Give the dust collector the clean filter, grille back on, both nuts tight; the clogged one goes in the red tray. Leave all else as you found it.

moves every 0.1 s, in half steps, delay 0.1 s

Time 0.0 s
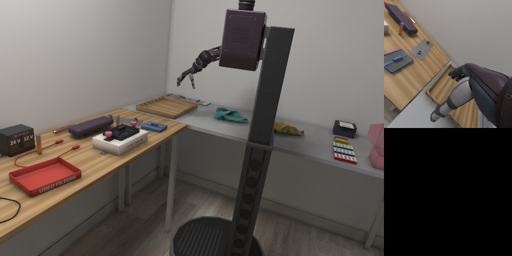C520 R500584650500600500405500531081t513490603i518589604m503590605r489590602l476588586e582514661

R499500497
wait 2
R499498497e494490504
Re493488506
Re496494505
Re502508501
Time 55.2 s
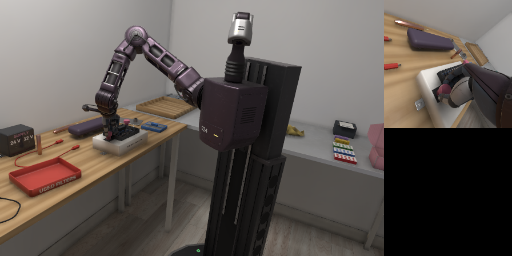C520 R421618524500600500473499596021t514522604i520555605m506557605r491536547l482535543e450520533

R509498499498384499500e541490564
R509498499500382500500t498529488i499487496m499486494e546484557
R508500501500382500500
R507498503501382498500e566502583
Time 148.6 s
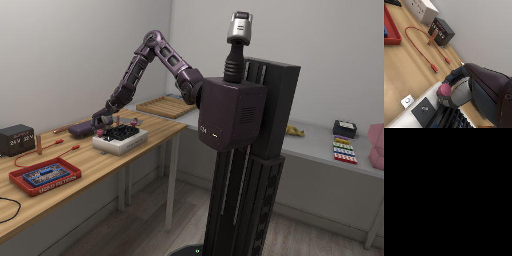C520 R411618529500600500401500515023t512519604i520555606m505555605r492534548l482534544e465519554

R549482475502460501500e543496533
R549498475500460500500e539514542
R539504479500468500500e528518533
R523506486500482500500e514512519
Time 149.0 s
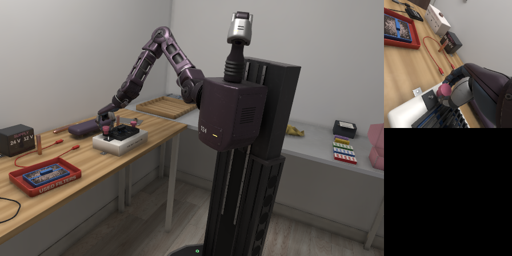C520 R420615525499600500401499488023t512519604i520555606m505555605r492534548l482534544e473520561

Re504504506
hold
hold
hold
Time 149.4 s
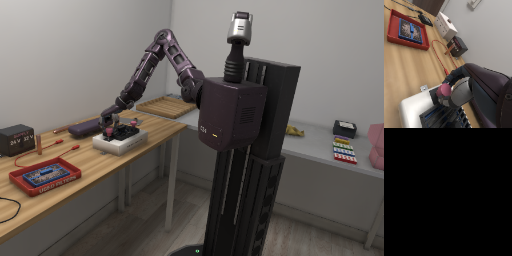C520 R421615524499600500401499485023t512519604i520555606m505555605r492534548l482534544e474521562

R498508499501500498500
R496516498e493524512
R499520497e497530518
R501516498e498524514
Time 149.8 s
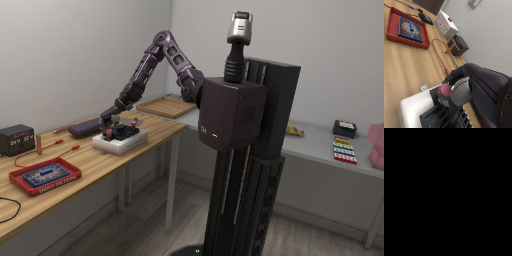C520 R421617524500600500401500485023t512519604i520555606m505555605r492534548l482534544e473524563

R503510499e499516508
R503502499500500500500
hold
hold
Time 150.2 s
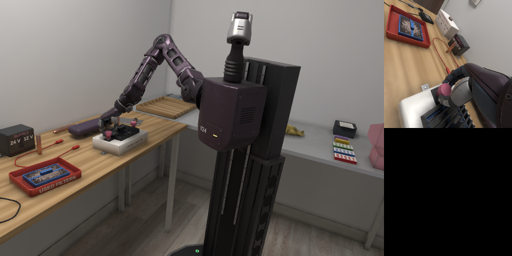C520 R421619524500600500401500485023t512520604i520555606m505555605r492534548l482534544e473526564

R503502499500522500500
R503502499500550500500
R503502499500580500500
R501502498501600498500e454566501
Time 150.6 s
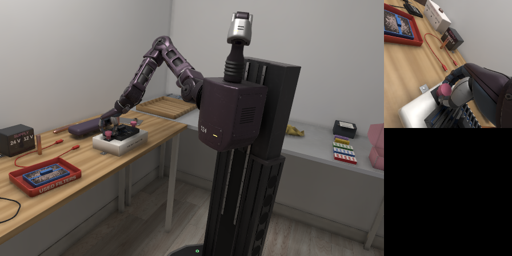C520 R421619524500600500401500517023t512520604i520555606m505555605r492534548l482534544e470531565

R503502497501592498500e450562490
R503502497500574500500e457544485
R503500499500564500500t504518495r500501499l500501499e458512470
R503500499500566500500e451476446
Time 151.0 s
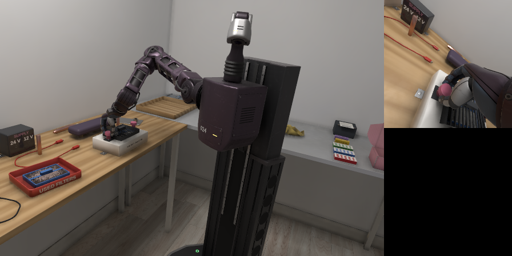C520 R421619525500600500430500572023t512519604i520555606m505555605r492535547l482535543e460539562

R503502499501580498500e443450417
R502502496501596498500e441440394
R502502496501608498500e449442386
R502502496500614500500e459450384
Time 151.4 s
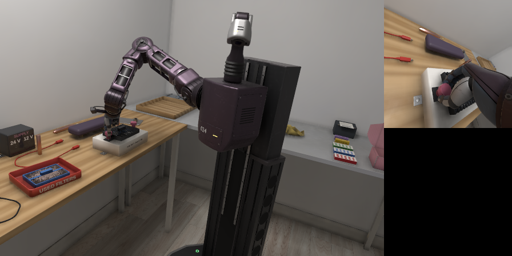C520 R421619525501600500493500600023t513520604i520555606m505554605r492535547l482535543e449528542

R502502496500614500500e470470404
R499502497500616500500e477496439
R499502497500616500500e483516474
R498502499499616502500e485522494
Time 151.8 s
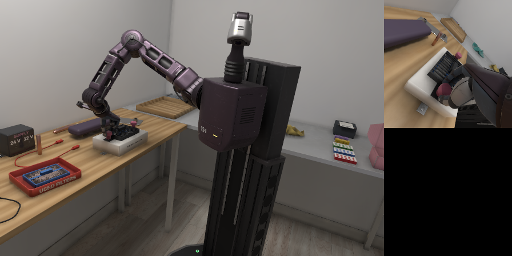C520 R421619524501600500561499579022t512520604i520555606m505555605r492535547l482535543e444525527

R498502499499616502500
R498502499500616500500e496520516
R498502499498618499500
R498502499500616500500
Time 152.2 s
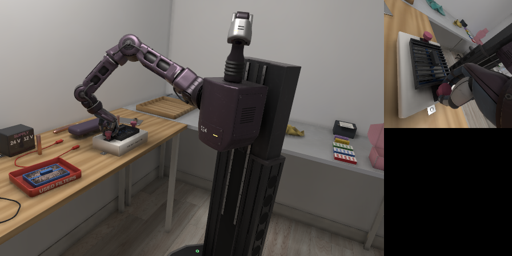C520 R421619524501600500600499507022t513520604i520556606m505555605r492535547l482535543e443529530

R499502502499616502500
R499502502499616502500e530500560
R499502502499618502500
R499502502500616500500
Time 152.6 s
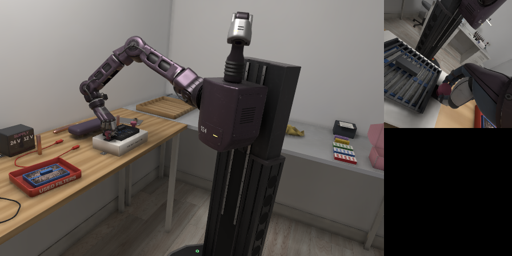C520 R421619524500600500565500424023t513520604i520556606m505555605r492535547l482535543e449529542

R502502501500616500500
R502502501500616500500
R502502501500616500500
R502502501500614500500t501514497i498490497m500493497r500501500
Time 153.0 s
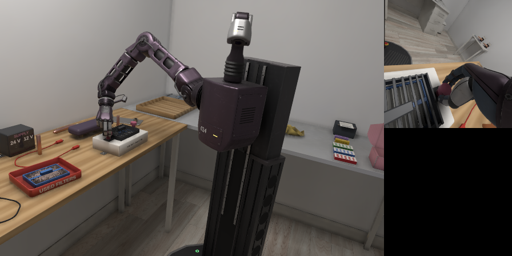C520 R421619524500600500498500400022t513520604i520555606m505555605r492535547l482535543e459523551

R502502501500596500500t500505499i499496499m500497499
R502502501502570501500t500499500i500501500m500501500r500499500
R502502501502538501500t501497500i500503500m500503500r500499500
R503502499502512501500t501495500i500505500m500504500
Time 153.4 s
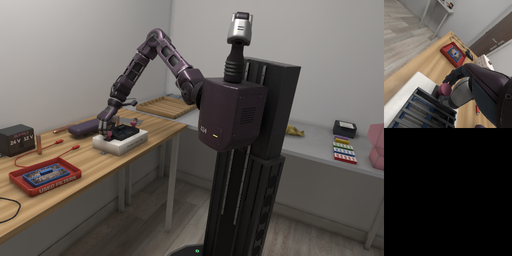C520 R421619524500600500447500415027t512518604i520558606m505557606r492535547l482535543e467521557

R501500498500482500500t501492500i500511499m500510499r500499503l500499501
R501500498500454500500t500496500i499510499m500510499l500498504
R499498497500422500500i500505499m500506499r500499506l500499503
R500500496500398500500i500499500m500501500l501499505
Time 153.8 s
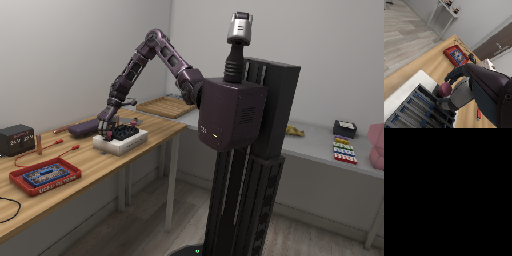C520 R421619524500600500484500401042t513513604i520567605m505567605r492534552l482534546e462522553

R501500498500386500500m500498500
R502500501500384500500r499500503l501499503
R503498499500386500500
R503498499500386500500l500500501e452528454
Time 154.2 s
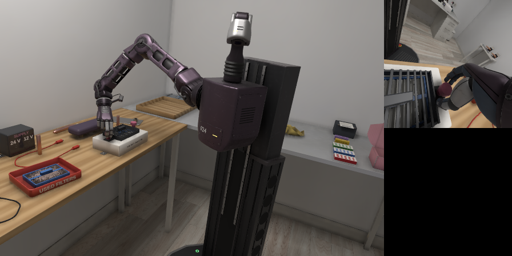C520 R421619524500600500562500422040t513513604i520565605m505566605r491533555l482533549e452529547

R503498499500386500500
R501500498500384500500
R501500498500384500500
R503498499500386500500
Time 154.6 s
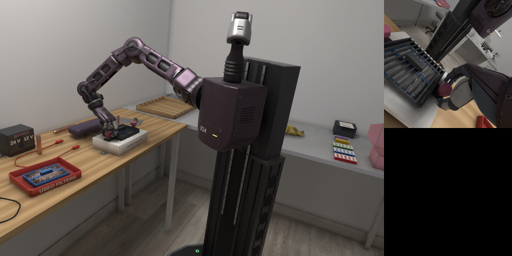C520 R421619524500600500599500484040t513513604i520565605m505566605r491533555l482533550e444531536

R503498499500386500500e488478443
R503498499500384500500
R503498499502386501500
R501498498499386502500
